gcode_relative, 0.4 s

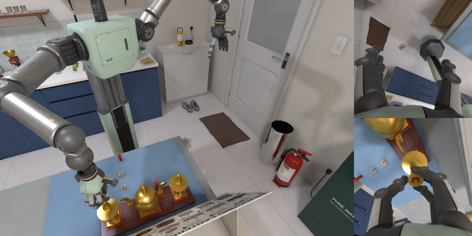R 558 -442 233, -1 0 -100, 59 -80 -1, 31, tips 0 -19 145, 23 5 146, 0 29 147, -23 6 146. L 455 471 517, 0 0 -100, 0 -100 0, 126, tips 0 76 145, 23 -74 147, 0 -74 147, -23 -74 147. Base. Camera 1035 -498 906, -54 56 -63, 74 68 -3

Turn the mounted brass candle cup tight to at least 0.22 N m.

T1 G91 G1 X-0.3 Y-1.2 Z0.1 A-0.1 B-0.3 C10.6 S56.3
T1 M100 (thumb) 0.0 -12.2 -0.1
T1 M100 (index) 0.0 27.2 -0.7
T1 M100 (middle) 0.0 11.8 -0.5
T1 M100 (ring) 0.0 24.5 -0.1
